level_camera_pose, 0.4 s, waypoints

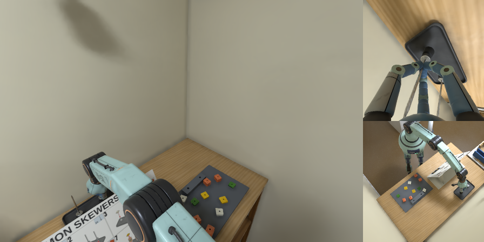R -374 654 528, -27 93 27, -28 19 -94, 0, tips 0 -9 147, 6 4 146, -7 3 146. Base. Camera 738, 0 47 88, 100 0 0
R406663382473593527472519406000t500500500i500500500m500500500 B500500500

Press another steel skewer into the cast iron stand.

R405664383473592527472519406000t500505498i493496495m507498497
